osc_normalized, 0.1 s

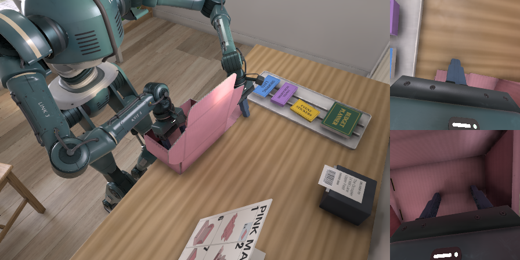R 407 -40 17, 36 -2 -93, -7 -100 0, 71. L 540 219 18, 42 -6 -90, -15 -99 0, 0. Base. Camera 753 -505 744, -34 57 -75, 85 52 0

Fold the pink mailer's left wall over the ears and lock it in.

[-0.003, 0.001, 0.003, -0.001, 0.002, 0.019, -0.27, -0.043, 0.009, -0.007, -0.001, 0.000, 0.021, 1.00, 0.000, 0.000, 0.000]
